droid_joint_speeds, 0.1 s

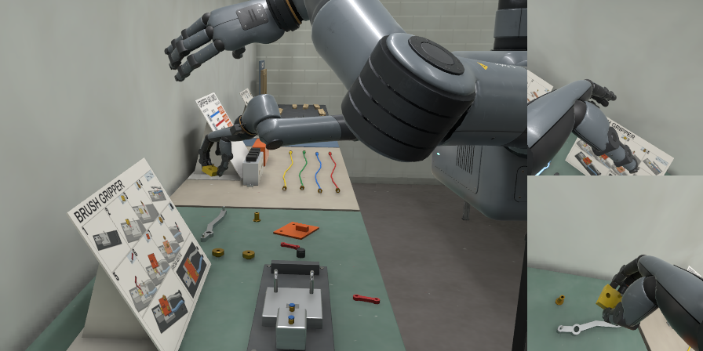R joints 3 71 -11 109 21 -65 74, 588 -498 202, 24 -13 -96, 75 -60 27, 33, tips 17 22 123, 26 71 124, 6 71 124, -13 42 57. L joints 77 57 -33 119 -127 89 -54, 540 2 500, 48 -68 -55, -80 -60 4, 96, tips 17 13 122, 29 -106 123, 6 -107 125, -18 -107 121. Torso joints 685. Base. Camera 444 855 505, 1 -97 -23, -100 -1 0

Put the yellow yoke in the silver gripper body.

[-0.17, -0.21, -0.28, 0.46, -0.74, -0.03, 0.36, 0.81, 0.000, 0.000, 0.000, 0.000, 0.000, 0.000, 0.000, 0.000, 0.000, 0.000, 0.000, 0.000, -0.03, 0.00, -0.01, 0.02, -0.02, -0.02, 0.01, 0.00, 0.000, 0.000, 0.000, 0.000, 0.000, 0.000, 0.000, 0.000, 0.000, 0.000, 0.000, 0.000, 0.013, 0.000, 0.000, 0.00]
